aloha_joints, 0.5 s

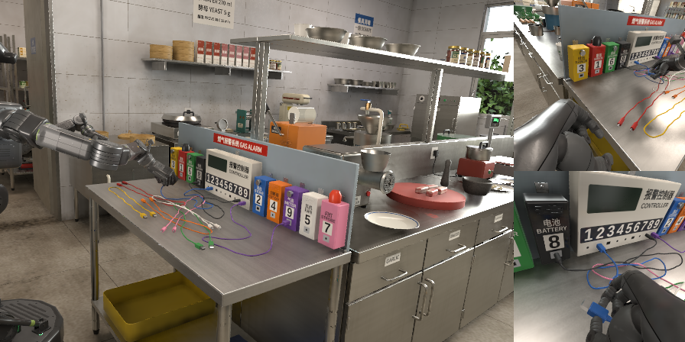R joints 49 72 -54 103 33 -72 118, 527 -481 54, 43 15 -89, 29 -96 -2, 4, tips 19 33 107, 18 59 108, 6 45 62, -10 43 55, -22 42 51. L joints 65 8 -31 57 79 -83 -2, 575 -17 135, -47 -47 -74, -71 70 0, 13, tips 15 -27 124, 15 -66 125, 6 -44 74, -10 -41 66, -21 -39 59. Torso joints 250. Base. Camera -877 -1595 526, 88 42 -21, 44 -89 6
[1.140, 0.134, -0.534, 0.997, 1.383, -1.447, -0.043, 0.14, 0.015, -0.027, 0.124, 0.015, -0.066, 0.125, 0.006, -0.044, 0.074, -0.010, -0.041, 0.066, -0.021, -0.039, 0.059, 0.858, 1.259, -0.936, 1.792, 0.584, -1.259, 2.061, 0.04, 0.019, 0.033, 0.107, 0.018, 0.059, 0.108, 0.006, 0.045, 0.062, -0.010, 0.043, 0.055, -0.022, 0.042, 0.051, 0.250, 0.000, 0.000, 0.000]

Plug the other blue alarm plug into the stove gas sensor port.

[1.140, 0.134, -0.534, 0.997, 1.383, -1.447, -0.044, 0.14, 0.015, -0.027, 0.124, 0.015, -0.067, 0.125, 0.006, -0.043, 0.074, -0.010, -0.041, 0.066, -0.021, -0.039, 0.060, 0.911, 1.212, -0.930, 1.581, 0.564, -1.543, 2.292, 0.00, 0.021, 0.048, 0.099, 0.021, 0.044, 0.099, 0.006, 0.045, 0.062, -0.010, 0.043, 0.055, -0.022, 0.042, 0.051, 0.250, 0.000, 0.000, 0.000]
